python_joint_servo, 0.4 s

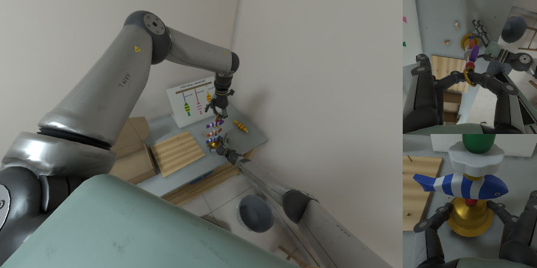R joints 43 3 -87 44 2 2 136, 648 149 30, 55 68 -49, 81 -57 11, 64, tips 0 -42 146, 23 103 128, 0 39 147, -23 103 128. L joints 110 11 -136 69 -57 33 -151, 653 153 288, -1 0 -100, -52 -85 0, 0, tips 0 8 128, 23 -84 143, 0 -3 129, -23 -78 145. Torso joints 849. Base. Head 23 52. Camera 126 30 809, 57 24 -79, 39 -92 0
right.servo_j([0.750, 0.047, -1.525, 0.762, 0.036, 0.040, 2.373])
right.gripper.move(0.064)
right.move_thumb(0.000, -0.042, 0.146)
right.move_index(0.023, 0.103, 0.128)
right.move_middle(0.000, 0.039, 0.147)
right.move_ring(-0.023, 0.103, 0.128)
left.servo_j([1.924, 0.190, -2.366, 1.210, -0.992, 0.570, -2.642])
left.gripper.move(0.000)
left.move_thumb(0.000, 0.008, 0.128)
left.move_index(0.023, -0.084, 0.143)
left.move_middle(0.000, -0.003, 0.129)
left.move_ring(-0.023, -0.078, 0.145)
torso.move(0.849)
base.move(0.000, 0.000, 0.000)
head.move(0.399, 0.901)

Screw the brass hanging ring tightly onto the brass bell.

right.servo_j([0.750, 0.046, -1.525, 0.758, 0.036, 0.040, 2.372])
right.gripper.move(0.049)
right.move_thumb(0.000, -0.036, 0.145)
right.move_middle(0.000, 0.027, 0.146)
left.servo_j([1.956, 0.163, -2.442, 1.230, -0.913, 0.611, -2.916])
left.move_thumb(0.000, -0.002, 0.122)
left.move_index(0.023, -0.088, 0.140)
left.move_middle(0.000, 0.013, 0.118)
left.move_ring(-0.023, -0.077, 0.145)
